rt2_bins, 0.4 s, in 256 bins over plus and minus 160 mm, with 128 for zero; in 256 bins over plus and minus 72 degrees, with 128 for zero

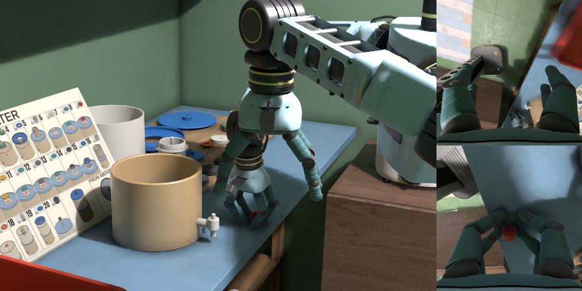R 359 -219 19, -8 -15 -99, 89 -46 0, 19, tips 18 -13 131, 19 22 131, -19 21 131, -19 -21 131. L 329 285 297, 0 0 -100, 100 -5 0, 112, tips 18 66 131, 19 -66 131, -19 -66 131, -19 66 131. Base. Camera 333 1163 640, 7 -95 -31, -100 -8 1

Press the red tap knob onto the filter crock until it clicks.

0 128 128 128 128 128 128 255 128 132 128 128 128 128 128 128 128 128 128 128 128 128 128 128 128 128 0 128 128 128 128 128 128 128 128 128 128 128 128 128 128 128
